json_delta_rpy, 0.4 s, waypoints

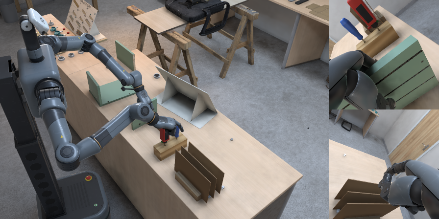R 546 -424 337, 13 -4 -99, 96 -26 14, 0, tips 35 77 94, 30 110 120, 6 40 65, -13 38 59. L 559 17 101, 0 0 -100, -30 95 0, 31, tips 17 -23 123, 26 -71 124, 6 -71 124, -15 -72 121. Base. Camera 128 -1408 1466, 27 69 -67, 93 -37 1

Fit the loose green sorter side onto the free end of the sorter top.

{"right": {"position": {"x": -0.1, "y": 0.1, "z": 0.1}, "rotation": {"roll": 0.0, "pitch": 0.1, "yaw": 0.1}, "thumb": {"thumb_x": -0.3, "thumb_y": 0.3, "thumb_z": -0.4}, "index": {"index_x": -0.2, "index_y": 0.0, "index_z": 0.0}, "middle": {"middle_x": 0.0, "middle_y": 0.1, "middle_z": 0.5}, "ring": {"ring_x": 0.2, "ring_y": 0.0, "ring_z": 0.3}}, "left": {"position": {"x": -0.1, "y": 0.3, "z": 0.3}, "rotation": {"roll": 0.0, "pitch": -0.1, "yaw": 0.0}, "grip": 0.26, "thumb": {"thumb_x": -0.2, "thumb_y": -4.2, "thumb_z": 0.3}, "index": {"index_x": 0.1, "index_y": 2.4, "index_z": 0.1}, "middle": {"middle_x": 0.0, "middle_y": 4.6, "middle_z": 0.1}, "ring": {"ring_x": 0.0, "ring_y": 5.0, "ring_z": 0.0}}}
